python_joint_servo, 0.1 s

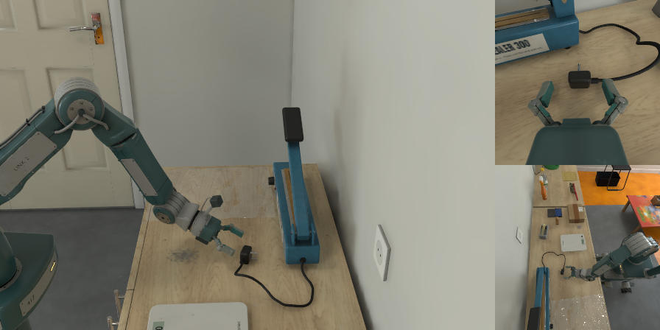R joints -25 44 112 -135 48 -19, 618 162 46, 90 -17 -40, -17 -98 2, 70. Base. Camera 755 -975 916, -9 87 -49, 100 9 -1
arm.servo_j([-0.436, 0.776, 1.952, -2.348, 0.839, -0.335])
arm.gripper.move(0.070)
base.move(0.000, 0.000, 0.000)

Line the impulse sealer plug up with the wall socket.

arm.servo_j([-0.434, 0.790, 1.953, -2.381, 0.869, -0.291])
